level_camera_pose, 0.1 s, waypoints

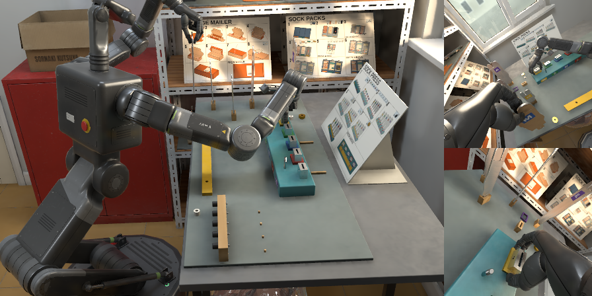R 211 743 1553, 1 100 1, -4 -1 100, 50, tips 15 13 125, 24 78 125, 6 78 126, -10 43 56, -22 42 51. L -130 459 1692, -2 99 -13, -100 -3 -4, 0, tips 15 -39 124, 23 -54 125, 7 -53 125, -10 -40 58, -21 -39 54. Base. Camera 807, -2 48 87, 100 4 0
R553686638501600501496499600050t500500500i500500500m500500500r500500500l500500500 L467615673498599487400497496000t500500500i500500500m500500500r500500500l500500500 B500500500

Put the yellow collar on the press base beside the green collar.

R553686638501600501496499600049t500499500l501499501 L467615673498599487400497495000t502485494i498506497m499507496r500501500l501500500 B501500500
